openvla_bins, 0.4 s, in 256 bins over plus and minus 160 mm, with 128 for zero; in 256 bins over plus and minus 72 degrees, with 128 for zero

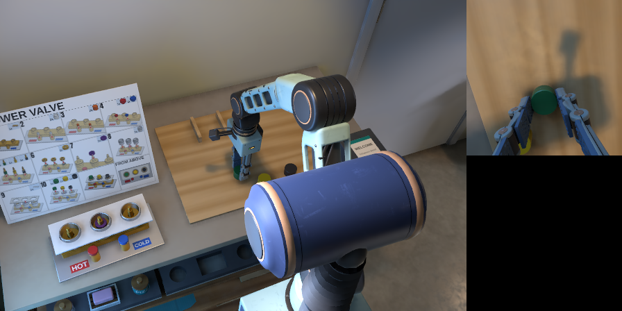R 21 37 1426, -5 61 79, -42 -73 53, 36. Base. Camera 1193, 5 -61 -79

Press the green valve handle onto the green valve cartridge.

128 128 128 128 128 128 46 128 128 128
